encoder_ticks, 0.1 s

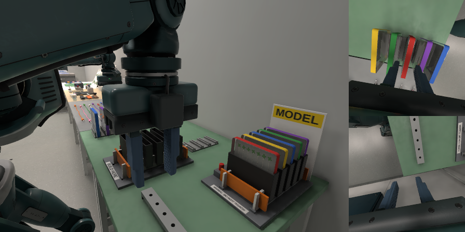R joints 93 105 -71 129 -77 108 -65, 251 -427 213, 0 0 -100, 100 1 0, 40. L joints 114 72 -105 119 -80 93 -44, 378 311 179, 0 -1 -100, -100 1 0, 35. Torso joints 348. Base. Camera 154 -623 358, 53 80 -28, 84 -55 1
3108,3246,1242,3518,1177,3271,1312,40,3342,2863,858,3404,1142,3106,1552,35,348,0,0,2048

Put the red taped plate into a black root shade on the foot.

3108,3246,1242,3518,1178,3272,1313,40,3328,2867,853,3410,1128,3092,1553,35,348,0,0,2048
